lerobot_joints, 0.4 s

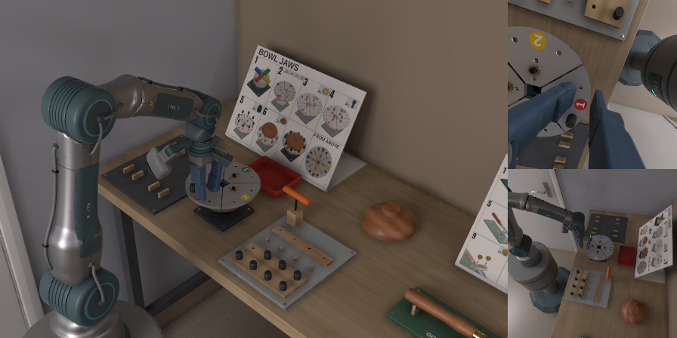R joints 32 6 116 2 59 -81, 389 -215 128, 1 3 -100, -74 67 2, 25. Torso joints 75. Base. Camera -977 -443 1202, 81 6 -59, 6 -100 -1
{"j1.pos": 32.0, "j2.pos": 5.9, "j3.pos": 116.0, "j4.pos": 2.2, "j5.pos": 58.8, "j6.pos": -81.2, "grip.pos": 28, "t1.pos": 75.2, "forward.pos": 0.0, "left.pos": 0.0, "turn_left.pos": 0.0}

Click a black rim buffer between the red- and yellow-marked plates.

{"j1.pos": 43.4, "j2.pos": 5.2, "j3.pos": 122.5, "j4.pos": 0.6, "j5.pos": 52.6, "j6.pos": -91.9, "grip.pos": 28, "t1.pos": 75.2, "forward.pos": 0.2, "left.pos": 0.0, "turn_left.pos": 0.0}
